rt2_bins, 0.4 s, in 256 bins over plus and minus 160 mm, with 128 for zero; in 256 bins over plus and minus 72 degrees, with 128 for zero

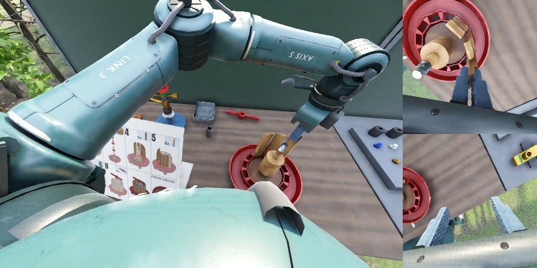R 338 -391 311, 27 0 -96, 0 -100 0, 66. L 447 -127 208, 1 0 -100, 86 -51 1, 7. Base. Head 22 50. Camera 100 28 535, 59 24 -77, 37 -93 0

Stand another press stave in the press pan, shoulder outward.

0 128 128 128 128 128 128 101 128 128 121 128 128 128 254 128 128 128 128 128
